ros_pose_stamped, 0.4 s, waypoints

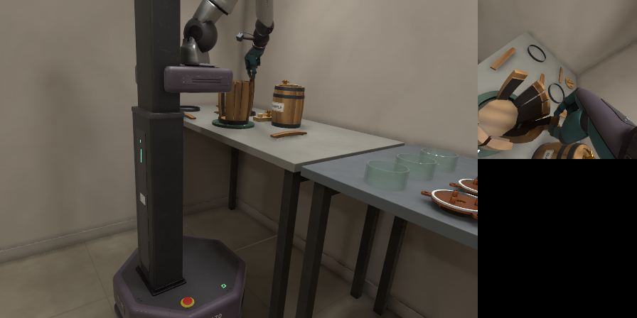R 424 157 1030, 16 0 -99, 23 97 4, 9, tips 15 30 124, 15 62 125, 7 45 62, -10 43 56, -22 42 50. Base. Camera -503 -979 1073, 59 76 -29, 80 -60 6
pose: {position: {x: 0.4245, y: 0.1567, z: 1.0299}, orientation: {x: 0.116, y: 0.990, z: 0.011, w: 0.078}}
gripper: {position: 0.0088}
thumb: {thumb_x: 0.0150, thumb_y: 0.0299, thumb_z: 0.1244}
index: {index_x: 0.0153, index_y: 0.0622, index_z: 0.1252}
middle: {middle_x: 0.0068, middle_y: 0.0452, middle_z: 0.0625}
ring: {ring_x: -0.0098, ring_y: 0.0427, ring_z: 0.0561}
little: {little_x: -0.0220, little_y: 0.0415, little_z: 0.0505}
base: {forward: 0.0000, left: 0.0000, turn_left: 0.000}

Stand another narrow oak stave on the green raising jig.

pose: {position: {x: 0.4073, y: 0.1610, z: 1.0293}, orientation: {x: 0.119, y: 0.988, z: 0.001, w: 0.099}}
gripper: {position: 0.0000}
thumb: {thumb_x: 0.0160, thumb_y: 0.0398, thumb_z: 0.1211}
index: {index_x: 0.0163, index_y: 0.0529, index_z: 0.1224}
middle: {middle_x: 0.0068, middle_y: 0.0453, middle_z: 0.0629}
ring: {ring_x: -0.0100, ring_y: 0.0427, ring_z: 0.0567}
little: {little_x: -0.0215, little_y: 0.0416, little_z: 0.0509}
base: {forward: 0.0001, left: 0.0000, turn_left: -0.001}
